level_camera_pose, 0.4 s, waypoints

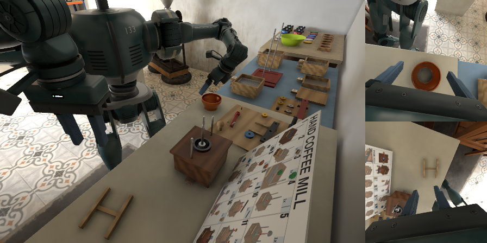R -181 239 256, -1 100 0, -100 -1 9, 40. L 116 400 765, -40 86 33, 64 0 77, 110. Base. Camera 512, -1 62 79, 100 2 0
R455560314499600500400499509040 L529600441460586533564500577110 B500500500

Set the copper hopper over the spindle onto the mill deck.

L533602441462586533565500576110
